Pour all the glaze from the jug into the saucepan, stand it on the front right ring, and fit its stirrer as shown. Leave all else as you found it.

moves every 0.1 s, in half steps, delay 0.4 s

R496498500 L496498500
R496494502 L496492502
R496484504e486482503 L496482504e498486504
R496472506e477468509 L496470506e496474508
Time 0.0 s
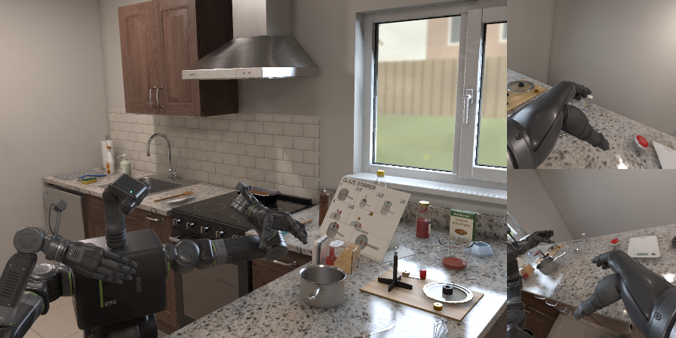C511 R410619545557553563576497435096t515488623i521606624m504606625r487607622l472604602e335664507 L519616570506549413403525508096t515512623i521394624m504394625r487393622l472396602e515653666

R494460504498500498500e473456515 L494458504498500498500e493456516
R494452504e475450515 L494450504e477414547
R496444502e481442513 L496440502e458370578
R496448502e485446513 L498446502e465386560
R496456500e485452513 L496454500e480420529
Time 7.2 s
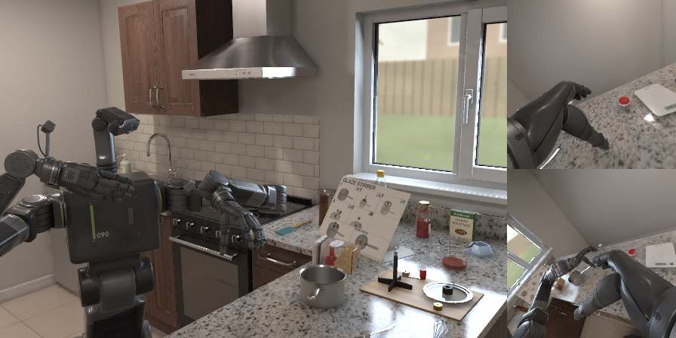C511 R411564552557533576578508438096t515488623i521606624m504606625r487607622l472604602e318610519 L488611545505588453429536561096t515512623i521394624m504394625r487393622l472396602e515604641

R487430517592484499500e480494505
R486426503602482501500e480496505
R485428487610480504500e480502505
R484432469616476506500e478498507
R487440451622472508500e476496507
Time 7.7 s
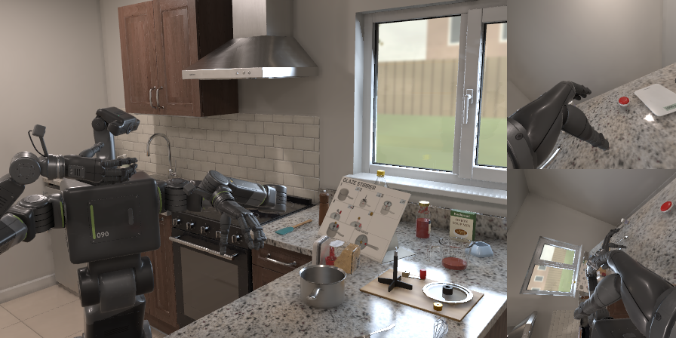C511 R409547560549476584584538462096t515488623i521606624m504606625r487607622l472604602e314609519 L488611545505588453429536561096t515512623i521394624m504394625r487393622l472396602e515604641

R490450429630472509500e478498507
R493466411634470509500e480500507
R495486400636468507500
R498510390638470505500
R498532384638472501500
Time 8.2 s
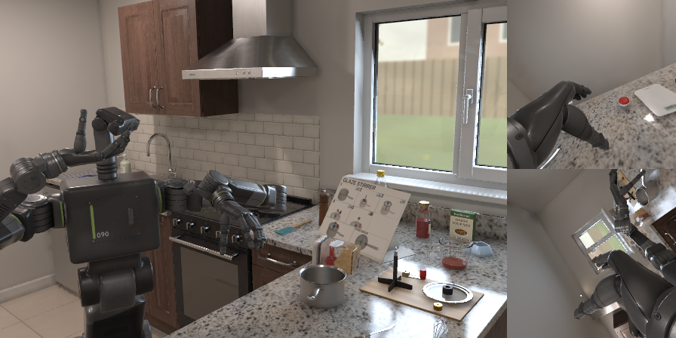C511 R406528551540414532582549529096t515488623i521606624m504606625r487607622l472604602e308608521 L488611545505588453429536561096t515512623i521394624m504394625r487393622l472396602e514604641

R498556386636476495500e477500509
R496578388637482491500e475494511
R489594397635488487500e475494511
R485606409629496483500e473492511
R478620423625504481500e475494511
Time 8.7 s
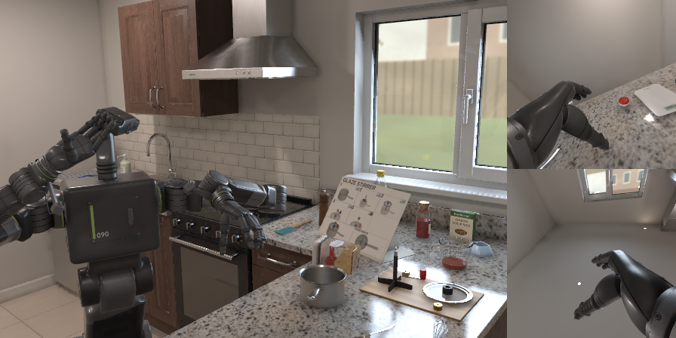C511 R406530520548436440565481573096t515488623i521606624m504606625r487607622l472604602e302607523 L488611545505588453429536561096t515512623i521394624m504394625r487393622l472396602e515604641

R471622438615512480500e477492511
R467626452609518480500e481498509
R462618466597524479500e481494509
R457614478589528481500e483494509
R453606487579532484500e483494509
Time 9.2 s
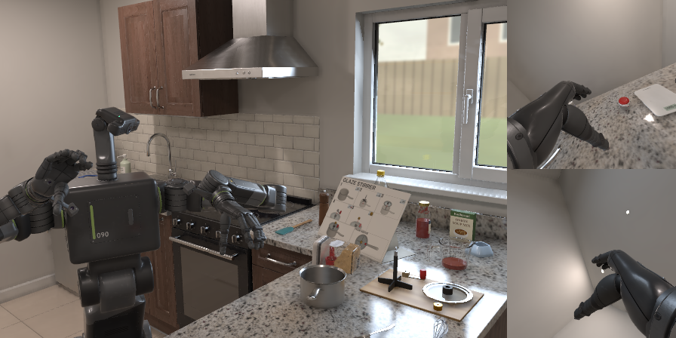C511 R403560495550521416553416511096t515488623i521606624m504606625r487607622l472604602e296606526 L488611545505588453429536561096t515512623i521394624m504394625r487393622l472396602e515604641

R452596495569534488500e486496507
R454582504559532491500e492498506
R458570508548530493500e492496506
R463556510540528496500
R468544508530524498500
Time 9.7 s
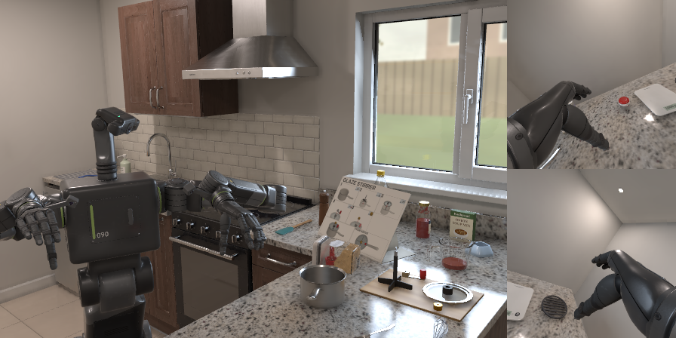C511 R392592488542572444531431435096t515488623i521606624m504606625r487607622l472604602e291605528 L488611545505588453429536561096t515512623i521394624m504394625r487393622l472396602e514604641

R476534509522518499500 L500500502
R482520507514512499500
R490510505508506500500
R496502502504502500500
hold
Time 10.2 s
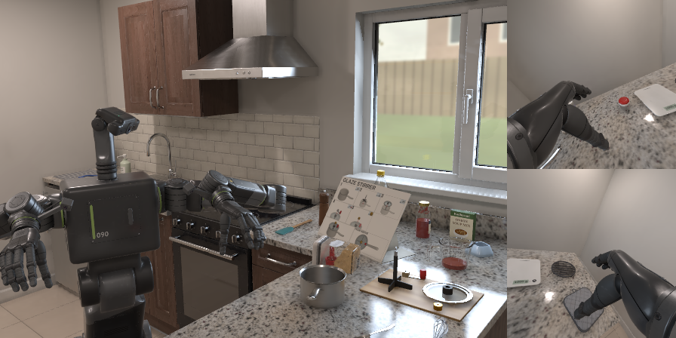C511 R382609491535587464508459409096t515488623i521606624m504606625r487607622l472604602e288605530 L488611545505588453429536561096t515512623i521394624m504394625r487393622l472396602e515604641

hold
hold
hold
hold
R498496502
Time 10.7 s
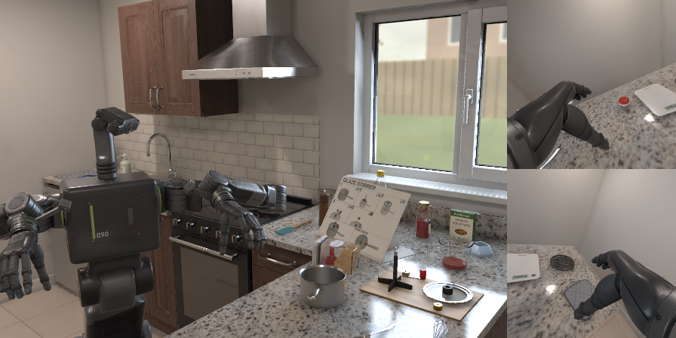C511 R380611492534588468504464407096t515488623i521606624m504606625r487607622l472604602e288605530 L488611545505588453429536561096t515512623i521394624m504394625r487393622l472396602e514604641

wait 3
B500501500
B498507498
B495517495
B492528493
B489538491
B487546488
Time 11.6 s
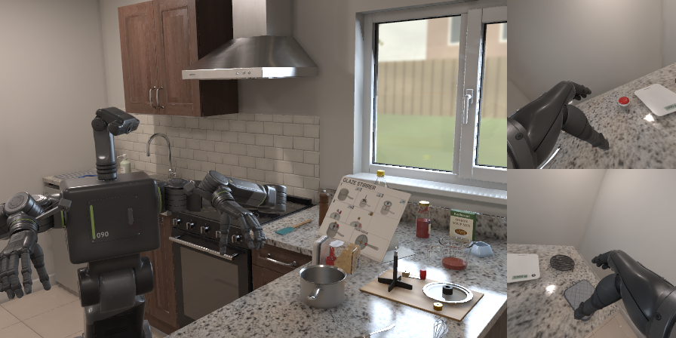C511 R380611492534588468505464407096t515488623i521606624m504606625r487607622l472604602e288605530 L488611545505588453429536561096t515512623i521394624m504394625r487393622l472396602e515604642

B485554486
B485558485
B484562484
B483562484
B483563484
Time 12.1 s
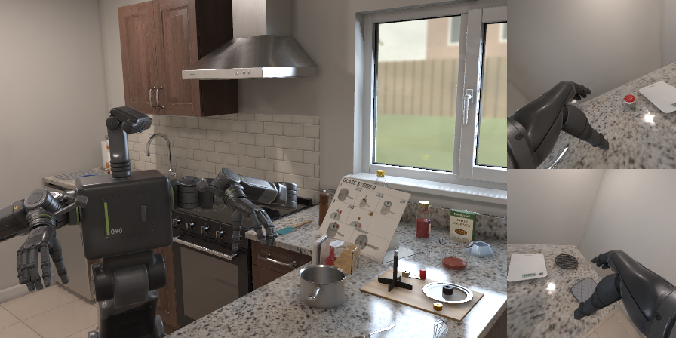C511 R388611502533588467502464407096t515488623i521606624m504606625r487607622l472604602e298605543 L498611553504588453431536563096t515512623i521394624m504394625r487393622l472396602e527604650

B484561484
B485557485
B486551487
B488543489
B490534491
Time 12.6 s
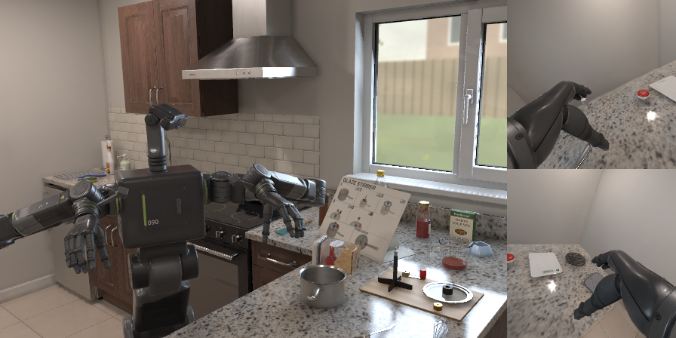C511 R407611523531588465497464407096t515488623i521606624m504606625r487607622l472604602e318605570 L519611567501588453435536567096t515512623i521394624m504394625r487393622l472396602e553604661

B493525493
B496515496
R496500498
hold
hold
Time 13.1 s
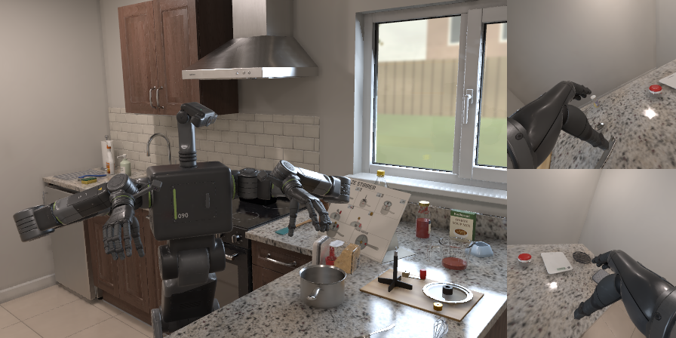C511 R423611540529588463492464407096t515488623i521606624m504606625r487607622l472604602e335605590 L537611579499588453438536569096t515512623i521394624m504394625r487393622l472396602e574604670

hold
hold
hold
hold
hold
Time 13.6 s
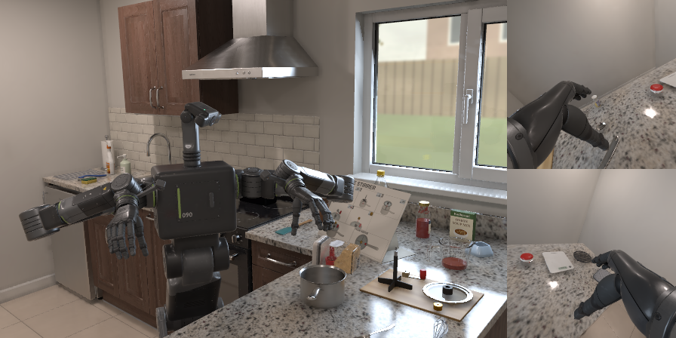C511 R424611541529588463492464407096t515488623i521606624m504606625r487607622l472604602e338605593 L538611579499588453438536570096t515512623i521394624m504394625r487393622l472396602e578604671

hold
L519504515502494500500t500499500i500501500m500502500r500502500l500501501
L544510532502488498500t500493501i500507501m500507500r500507500l500505503
L569516550504482498500t500488501i500512501m500512500r500512500l500508504
L579518558504478498500t500485501i500514501m500512500r500512500l501508504
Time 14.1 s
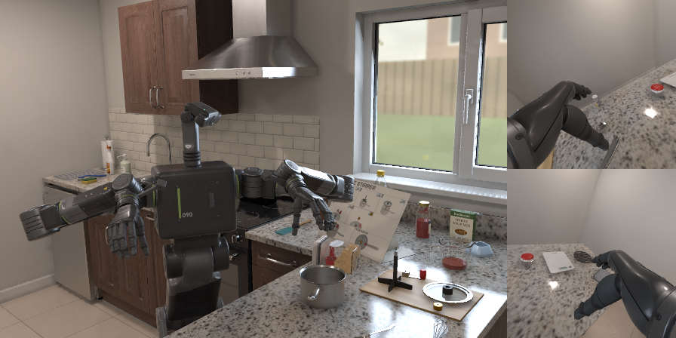C511 R424611542529588463492464407096t515488623i521606624m504606625r487607622l472604602e338605592 L538611580498588453438536570096t515512623i521394624m504394625r487393622l472396602e578604672

L587520563506476498500t500487500i500512500m500512500r500512500l501508504
L589520563506476498500t500488500i500511500m500512500r500512500l500508503
L589522563506476498500t500487500i500511500m500512500r500512500l500509502
L589522563506476496500t500494500i500510500m500511500r500511500l500512501
L589522563506476496500t500496500i500505500m500505500r500505500l500505500
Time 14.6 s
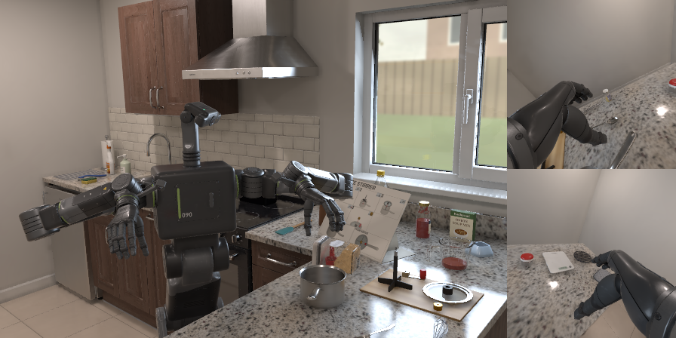C511 R424611542529588463492464407096t515488623i521606624m504606625r487607622l472604602e338605592 L551614588505590456431535563079t515500624i521407626m504405625r488405622l472403606e579604684

L589522563506474498500t500498500i500503500m500504500r500504500l500504500
L589522561506474498500t500497500l500503500
L589522561508476498500t500494499i500505499m500503499
L589522561508476498500t500499500i500501500m500501500l500501500
L587520561506476496500i500499500l500501500e484492543
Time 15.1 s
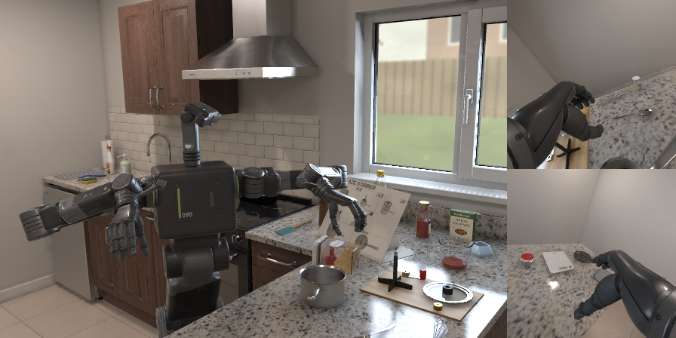C511 R424611542529588463492464407096t515488623i521606624m504606625r487607622l472604602e338605592 L574620604515591462420533549048t515486624i521423626m504422625r488422622l473418609e578600707

L587520559506476496500t500501500e484492535
L587520559506476496500e487492527
L589524561506474498500
L589522561506474498500
L589522559506476498500
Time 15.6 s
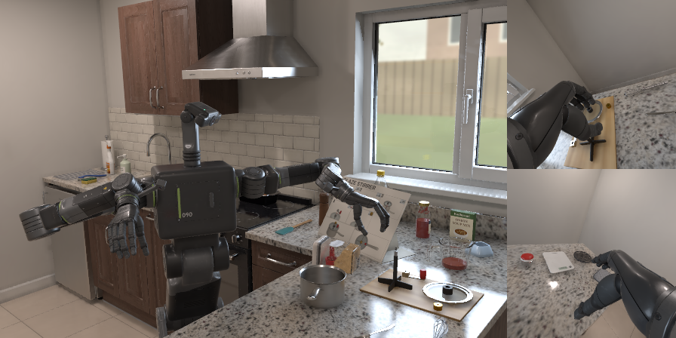C511 R424611542529588463492464407096t515488623i521606624m504606625r487607622l472604602e338605592 L598627621524593472411532532043t515482624i521425625m504424625r488424622l472421609e573595721

L589522559506476496500
L589522561506476496500
L587520559506476496500
L587520559506476496500
L587522557506476496500
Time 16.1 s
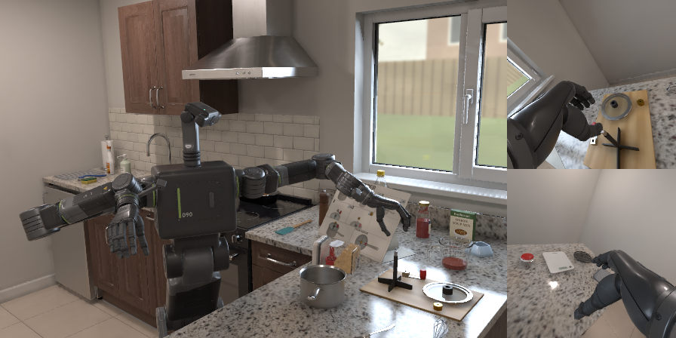C511 R424611542529588463492464407096t515488623i521606624m504606625r487607622l472604602e338605592 L621633637530594483406532514043t515482624i521424625m504424625r488424622l472422609e570593727

L589522559506474496500
L589522559506474496500
L587520557506476496500
L585522557506476498500
L581528554506478498500
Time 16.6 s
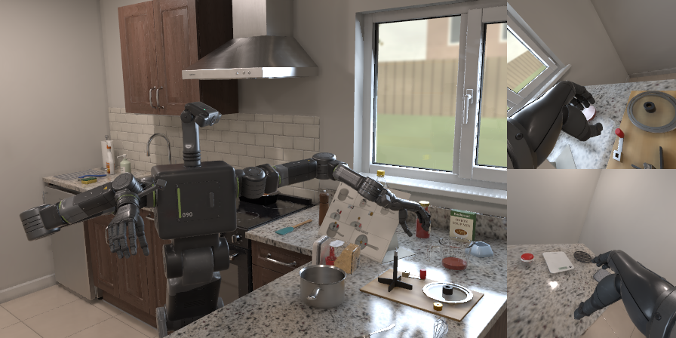C511 R424611542529588463492464407096t515488623i521606624m504606625r487607622l472604602e338605592 L645639653534594495406534495043t515482624i521424625m504424625r488424622l472422609e571593726

L574534548506480496500
L547540529504488496500
L519544511502494498500
L502528500
L496508498
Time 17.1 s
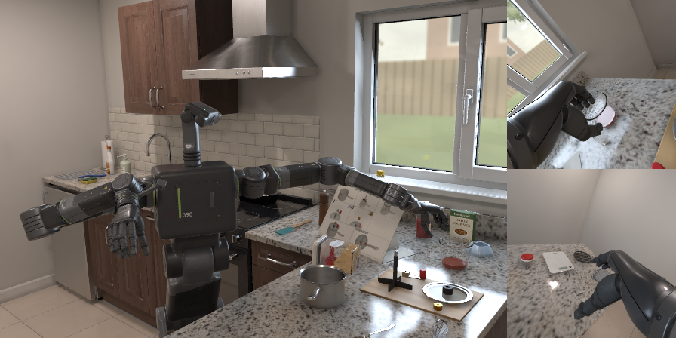C511 R424611542529588463492464407096t515488623i521606624m504606625r487607622l472604602e338605592 L668646669535593507409536477043t515482624i521424625m504424625r488424622l472422609e575597717

L496498500
hold
hold
hold
hold
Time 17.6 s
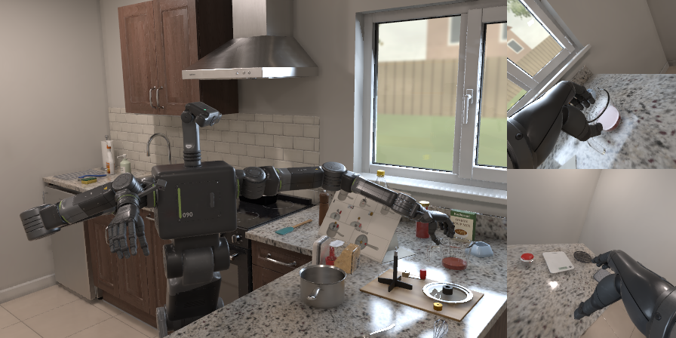C511 R424611542529588463492464407096t515488623i521606624m504606625r487607622l472604602e338605593 L675654673535593511411537473043t515482624i521424625m504424625r488424622l472422609e576600711

L498496496
L498496494
hold
hold
hold
L502504498500492500500t500496500i500505500m500505500r500505500l500504500
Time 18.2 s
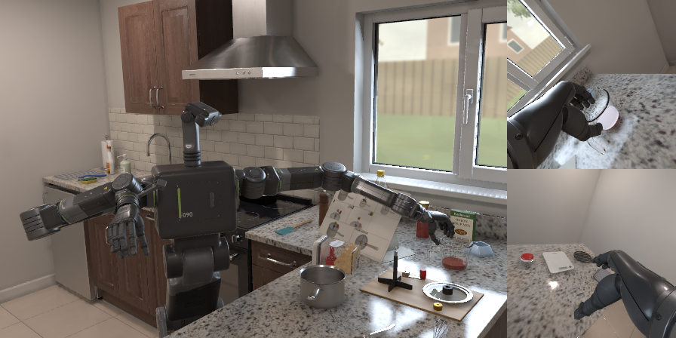C511 R424611542529588463492464407096t515488623i521606624m504606625r487607622l472604602e338605592 L675654673535593511411537473043t515482624i521424625m504424625r488424622l472422609e576600711

L506510496500482500500
L508516492500476500500t500496500i500505500m500505500r500505500l500504500
L510520495500474498500t500496500i500505500m500505500r500505500l500505500
L510532497500478498500i500505500m500505500r500505500l500505500
L508540498500486500500t500497500i500505500m500505500r500505500l500505500
L504544502t500497500i500505500m500505500r500505500l500505500
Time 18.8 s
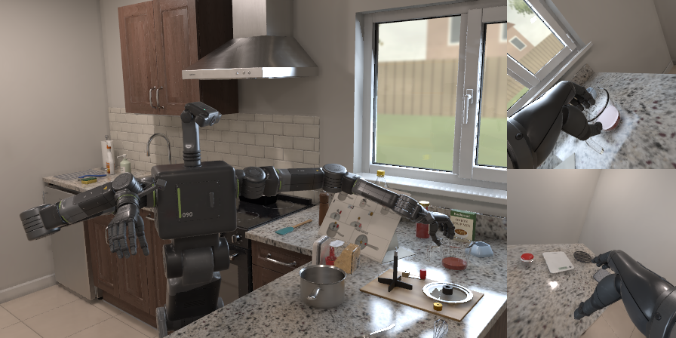C511 R424611542529588463492464407096t515488623i521606624m504606625r487607622l472604602e338605592 L676655673535593513413537467037t515480624i521428625m504428625r488427622l472425609e577602708

L502546504t500496500i500501500m500505500r500505500l500505500
L502544502m500505500r500505500l500505500
L502544502t500496500m500505500r500505500l500500499
L502526500t499496500i500499500m500505500r500505500l500499500
Lt499496500m500505500r500505500
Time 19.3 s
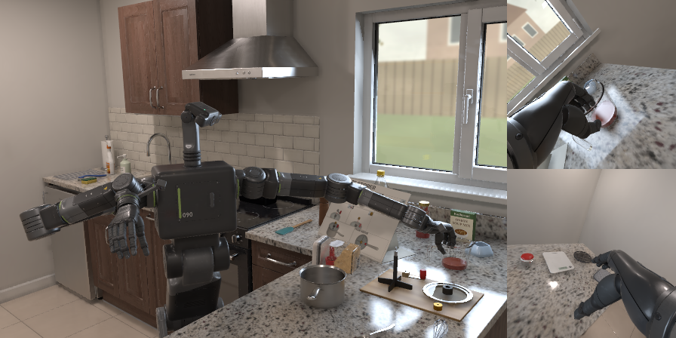C511 R424611542529588463492464407096t515488623i521606624m504606625r487607622l472604602e338605592 L678664672532593518419537454025t515475624i521434626m504435625r488435622l472432609e579610696

Lt500496500m500501500r500500499
Lt500496500
Lt500496500
Lt500496500
Lt500496500
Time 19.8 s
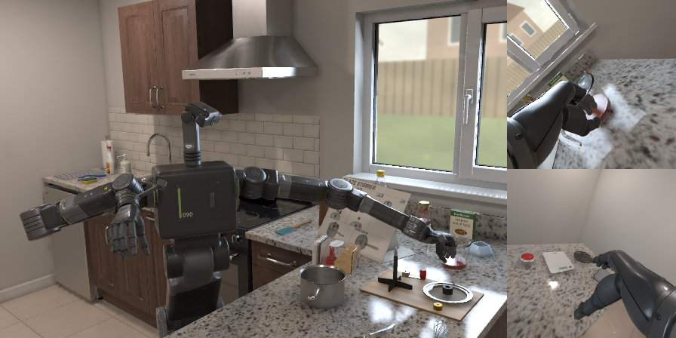C511 R425611542529588463492464407096t515488623i521606624m504606625r487607622l472604602e338605592 L679673673532593518419537455016t515469624i521434626m504442626r487441622l473432609e578614692

Lt500496500r500499500
Lt500496500
Lt500496500
Lt500496500
Lt500500499i500502500m500502500
